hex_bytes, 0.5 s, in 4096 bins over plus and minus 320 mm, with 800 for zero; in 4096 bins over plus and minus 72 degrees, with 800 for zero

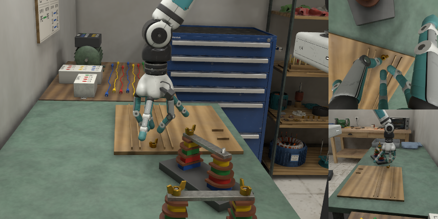R -12 379 1024, 1 100 0, -85 1 52, 20, tips 0 -18 147, 111 -36 131, 11 14 147, -11 15 146, -113 -37 129. Base. Camera 451, 1 31 95, 100 -4 0

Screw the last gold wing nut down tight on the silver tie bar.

8047FA8817F5801821DEC800800800800800800800800800800800800800800800800800800
